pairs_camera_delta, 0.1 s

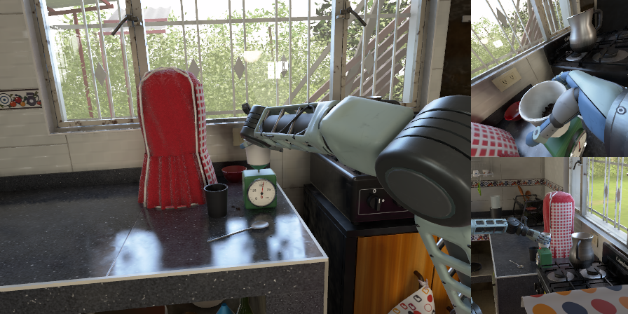R 72 -39 919, -40 32 86, 87 -16 47, 81, tips 14 -19 99, 17 98 99, 3 98 100, -11 99 97, -24 96 80. Camera 390, -5 -97 -24

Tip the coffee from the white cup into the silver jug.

position x=-1 y=-1 z=+2 rotation rx=+0.1 ry=-0.1 rz=+0.0 thumb thumb_x=-1 thumb_y=+0 thumb_z=+0 index index_x=+0 index_y=+0 index_z=+0 middle middle_x=+0 middle_y=+1 middle_z=+0 ring ring_x=+0 ring_y=+0 ring_z=+0
